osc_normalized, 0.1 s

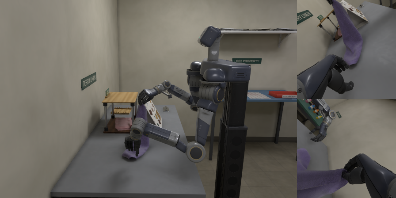R 450 -228 1091, 65 11 -75, 40 79 47, 0, tips 17 42 124, 21 59 125, 4 55 128, -12 50 122, -28 51 109. L 471 121 903, 2 -5 -100, -34 94 -6, 44, tips 15 -17 124, 21 -76 125, 4 -76 125, -12 -77 122, -28 -79 109. Base. Camera 376 1294 1508, 2 -97 -24, -100 -2 0

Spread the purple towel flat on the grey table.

[0.000, 0.000, 0.000, 0.000, 0.000, 0.000, 1.00, 0.000, 0.000, 0.000, 0.000, 0.000, 0.000, 0.000, 0.000, 0.000, 0.000, 0.000, 0.000, 0.000, 0.000, 0.000, 0.000, 0.000, 0.000, 0.000, 0.000, 0.000, 0.08, 0.000, 0.000, 0.000, 0.000, 0.000, 0.000, 0.000, 0.000, 0.000, 0.000, 0.000, 0.000, 0.000, 0.000, 0.000, 0.000, 0.000, 0.000]
